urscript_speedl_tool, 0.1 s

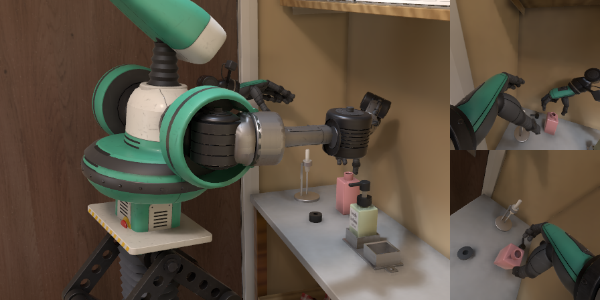R 341 510 1545, -2 100 0, -23 0 97, 72, tips 15 3 124, 24 90 125, 6 90 125, -10 40 66, -21 39 60. L 151 348 1602, 73 63 -25, -57 37 -74, 96, tips 15 12 123, 21 -106 124, 4 -106 125, -13 -107 122, -28 -104 102. Base. Camera 652, -1 28 96, 100 3 0

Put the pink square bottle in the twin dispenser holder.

speedl(in_tool([0.000, 0.000, 0.000, 0.00, 0.00, 0.00]), a=5) # right
rq_move(63) # right
set_thumb([0.000, 0.000, 0.000]) # right
set_index([0.000, 0.000, 0.000]) # right
set_middle([0.000, 0.000, 0.000]) # right
set_ring([0.000, 0.000, 0.000]) # right
set_little([0.000, 0.000, 0.000]) # right
speedl(in_tool([0.000, 0.000, 0.000, 0.00, 0.00, 0.00]), a=5) # left
rq_move(0) # left
set_thumb([0.000, 0.000, 0.000]) # left
set_index([0.000, 0.000, 0.000]) # left
set_middle([0.000, 0.000, 0.000]) # left
set_ring([0.000, 0.000, 0.000]) # left
set_little([0.000, 0.000, 0.000]) # left
set_base([0.000, 0.000, 0.00])
